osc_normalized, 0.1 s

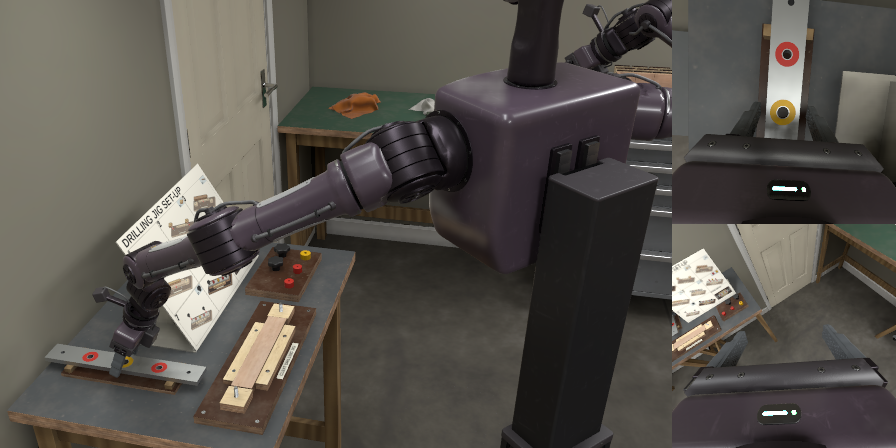R 361 -412 517, 71 24 -66, 26 -96 -7, 110. L 534 585 37, 29 29 -91, 70 -71 0, 66. Base. Camera -674 795 968, 75 -46 -47, -52 -85 -1

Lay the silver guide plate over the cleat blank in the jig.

[0.000, 0.000, 0.000, 0.000, 0.000, 0.000, -1.00, 0.000, 0.000, 0.000, 0.000, 0.001, 0.007, -0.19, 0.000, 0.000, 0.000]
